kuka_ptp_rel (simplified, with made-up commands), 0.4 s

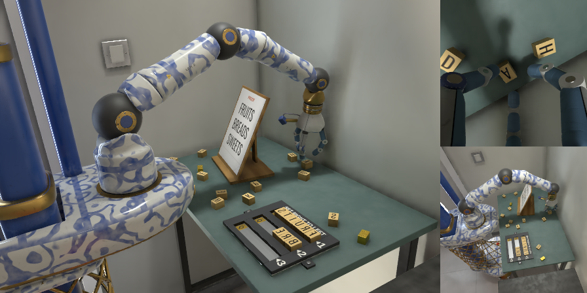R joints -10 60 -19 64 30 60 -46, 657 46 58, 0 17 -98, 86 50 9, 44, tips 0 -30 147, 26 15 146, -26 15 147. Torso joints 531. Base. Camera -68 -804 523, 40 84 -36, 89 -46 -8

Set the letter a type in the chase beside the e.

PTP_REL {A1 -0.05, A2 2.19, A3 0.76, A4 -0.14, A5 0.37, A6 -2.18, A7 -0.11}
GRIP(44.4)
